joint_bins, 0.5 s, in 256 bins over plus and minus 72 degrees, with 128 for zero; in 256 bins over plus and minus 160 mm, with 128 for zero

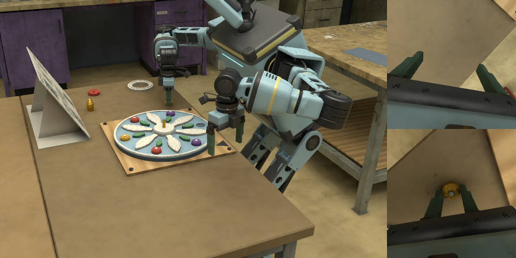R joints 102 63 -82 139 80 -92 95, 347 -246 19, 0 -1 -100, 34 94 -1, 35. L joints 131 80 -89 118 -82 101 -34, 405 407 144, -1 0 -100, -96 -30 1, 110. Torso joints 382. Base. Camera 1001 1499 835, -36 -81 -46, -92 40 1

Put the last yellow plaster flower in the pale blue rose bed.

138 124 133 129 142 121 129 72 128 128 128 128 128 128 128 254 129 128 128 128
